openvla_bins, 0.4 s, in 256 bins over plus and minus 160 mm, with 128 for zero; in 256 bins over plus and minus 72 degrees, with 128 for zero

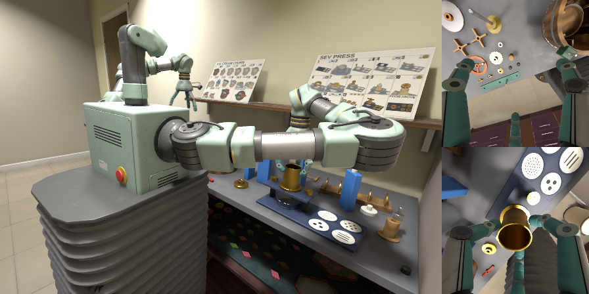R 252 76 703, -3 95 30, -65 20 -73, 58, tips 0 -37 146, 37 12 145, -26 25 145. L -205 -224 1142, -4 96 28, 80 20 -57, 142, tips 0 82 147, 71 -41 147, -71 -41 147. Base. Camera 1213, 4 -96 -28

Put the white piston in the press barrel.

129 109 122 128 128 128 131 128 125 129 128 132 129 121 126 129 128 128 128 128 128 128 255 128 128 128 128 128 128 128 128 128 128 128 128
